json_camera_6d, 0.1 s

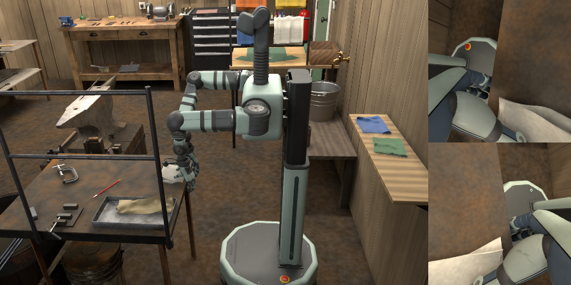R -141 146 1883, -40 90 18, 81 26 52, 81, tips 12 -10 103, 18 86 105, 3 88 105, -10 88 102. L -151 200 1785, -34 60 72, -72 -66 21, 81, tips 12 10 103, 18 -88 105, 3 -88 105, -11 -88 102. Base. Camera 1724, -4 -88 -47
{"right": {"position": [-0.141, 0.146, 1.883], "rotation": [-0.419, -0.359, 0.834, 0.813, 0.261, 0.521], "gripper": 0.081, "thumb": [0.012, -0.010, 0.103], "index": [0.018, 0.086, 0.105], "middle": [0.003, 0.088, 0.105], "ring": [-0.010, 0.088, 0.102]}, "left": {"position": [-0.151, 0.200, 1.785], "rotation": [-0.606, 0.450, -0.656, -0.720, -0.661, 0.211], "gripper": 0.081, "thumb": [0.012, 0.010, 0.103], "index": [0.018, -0.088, 0.105], "middle": [0.003, -0.088, 0.105], "ring": [-0.011, -0.088, 0.102]}, "base": [0.000, 0.000, 0.000]}

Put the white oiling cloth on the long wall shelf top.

{"right": {"position": [-0.139, 0.147, 1.882], "rotation": [-0.421, -0.359, 0.833, 0.804, 0.278, 0.526], "gripper": 0.078, "thumb": [0.012, -0.005, 0.105], "index": [0.018, 0.086, 0.105], "middle": [0.004, 0.087, 0.105], "ring": [-0.010, 0.086, 0.102]}, "left": {"position": [-0.149, 0.199, 1.786], "rotation": [-0.603, 0.449, -0.659, -0.713, -0.673, 0.195], "gripper": 0.074, "thumb": [0.012, 0.004, 0.105], "index": [0.018, -0.082, 0.106], "middle": [0.003, -0.086, 0.105], "ring": [-0.011, -0.083, 0.102]}, "base": [0.000, 0.000, 0.000]}
